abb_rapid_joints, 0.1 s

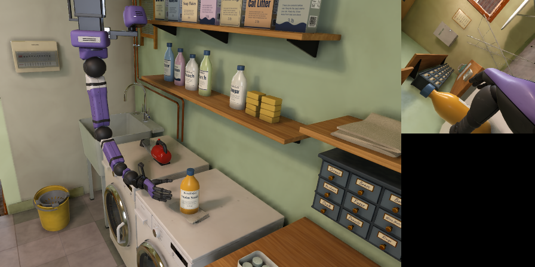R joints 61 2 66 -20 21 83, 378 -411 149, 100 -9 0, -9 -100 0, 93, tips 15 -11 122, 21 105 119, 4 106 123, -13 106 119, -28 103 98. Torso joints 467. Base. Camera 281 -1674 937, 17 91 -37, 99 -16 5
MoveAbsJ [61.1,1.6,66.3,-20.3,21.1,82.6], vmax, fine, tool0;
g_MoveTo 93.1;
Set_thumb [14.8,-10.6,121.9];
Set_index [21.1,104.5,118.6];
Set_middle [3.9,105.9,122.7];
Set_ring [-12.8,106.3,119.0];
Set_little [-28.4,102.6,97.6];
Set_torso [466.9];
Set_base [0.0,0.0,0.0];

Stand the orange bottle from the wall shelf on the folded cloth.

Stop;
